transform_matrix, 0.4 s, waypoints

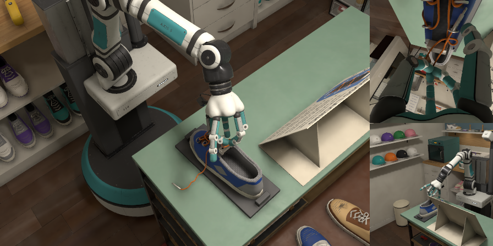R 674 6 170, 55 -31 -78, 72 64 26, 0, tips 0 -6 135, 89 -29 145, 4 4 136, -7 5 134, -89 -29 145. Base. Camera 1087 -420 1114, -48 33 -81, 66 75 -8
matrix: -0.419 0.720 0.553 0.674 0.702 0.644 -0.305 0.006 -0.576 0.260 -0.775 0.170; gripper: 0.000; thumb: 0.000 -0.006 0.135; index: 0.089 -0.029 0.145; middle: 0.004 0.004 0.136; ring: -0.007 0.005 0.134; little: -0.089 -0.029 0.145
base: 0.000 0.000 0.000

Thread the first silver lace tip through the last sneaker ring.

matrix: -0.421 0.721 0.550 0.672 0.706 0.641 -0.300 0.006 -0.569 0.262 -0.779 0.168; thumb: 0.000 0.005 0.125; middle: -0.004 -0.005 0.128; ring: 0.001 -0.001 0.127
